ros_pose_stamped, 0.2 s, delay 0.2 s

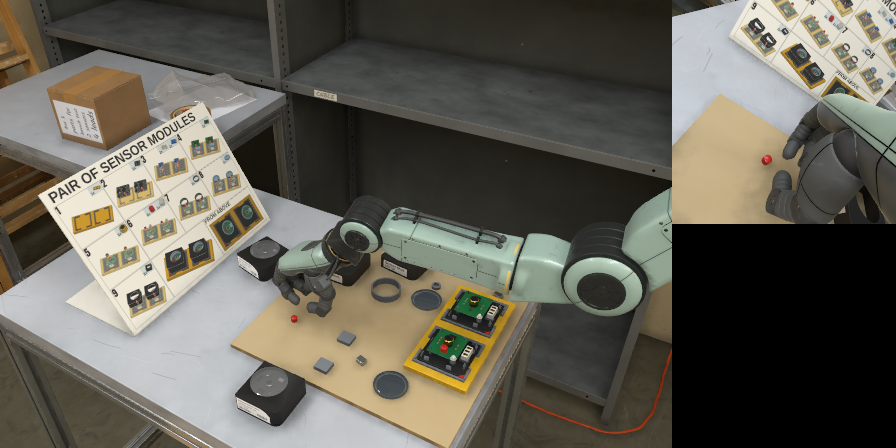R 788 -80 39, 2 -1 -100, 95 -31 2, 7, tips 22 37 129, 24 76 131, 8 52 90, -13 48 79. Base. Camera 416 696 829, 30 -76 -58, -94 -34 -3
pose: {position: {x: 0.7879, y: -0.0802, z: 0.0387}, orientation: {x: 0.810, y: 0.586, z: 0.004, w: 0.009}}
gripper: {position: 0.0074}
thumb: {thumb_x: 0.0223, thumb_y: 0.0374, thumb_z: 0.1286}
index: {index_x: 0.0239, index_y: 0.0757, index_z: 0.1308}
middle: {middle_x: 0.0080, middle_y: 0.0521, middle_z: 0.0896}
ring: {ring_x: -0.0135, ring_y: 0.0483, ring_z: 0.0795}
base: {forward: 0.0000, left: 0.0000, turn_left: 0.000}

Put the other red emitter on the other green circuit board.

pose: {position: {x: 0.8045, y: -0.0815, z: 0.0295}, orientation: {x: 0.810, y: 0.586, z: 0.008, w: 0.014}}
gripper: {position: 0.0060}
thumb: {thumb_x: 0.0227, thumb_y: 0.0378, thumb_z: 0.1286}
index: {index_x: 0.0239, index_y: 0.0749, index_z: 0.1308}
middle: {middle_x: 0.0080, middle_y: 0.0521, middle_z: 0.0898}
ring: {ring_x: -0.0135, ring_y: 0.0483, ring_z: 0.0796}
